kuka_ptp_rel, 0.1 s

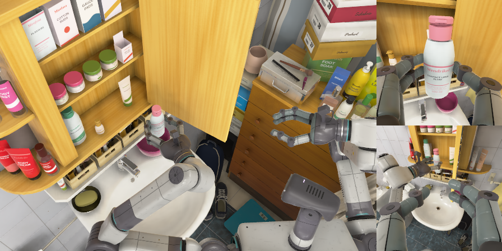R joints 119 -1 -21 116 77 -98 134, 349 89 1448, 33 89 -31, 94 -34 0, 30, tips 0 -24 145, 12 23 147, -12 23 147. L joints 128 83 -42 131 -123 103 -43, 453 420 1333, 88 46 -9, 46 -89 0, 40, tips 0 28 145, 12 -29 146, -12 -30 146. Torso joints 137. Camera -181 400 2213, 57 -7 -82, -6 -100 4

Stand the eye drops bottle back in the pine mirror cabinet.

R: GRIP(30.3)
L: PTP_REL {A1 -1.64, A2 0.52, A3 -1.16, A4 -0.93, A5 -3.83, A6 -0.17, A7 0.17}
L: GRIP(25.6)
